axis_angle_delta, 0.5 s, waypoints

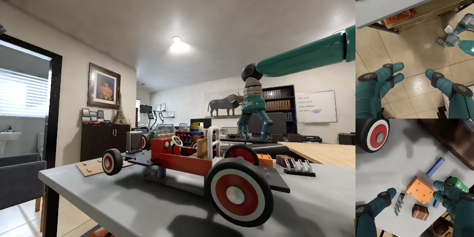R 568 -359 120, 2 0 -100, 100 0 2, 69, tips 0 -44 145, 12 43 147, -12 43 147. L 392 343 216, 0 0 -100, -87 -50 0, 39, tips 0 29 145, 12 -28 147, -12 -28 146. Base. Camera 178 -14 154, 99 -16 7, -16 -99 0

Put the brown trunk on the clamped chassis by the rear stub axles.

right position: 1.6 -14.7 -5.9; rotation: 0.00 0.05 -1.00 24.7; gripper: 7.0; thumb: 0.0 0.0 0.0; index: 0.0 0.1 0.0; middle: 0.0 0.1 0.0
left position: 0.0 0.0 0.0; rotation: -0.56 0.81 0.15 0.1; gripper: 4.0; thumb: 0.0 0.0 0.0; index: 0.0 0.0 0.0; middle: 0.0 0.0 0.0
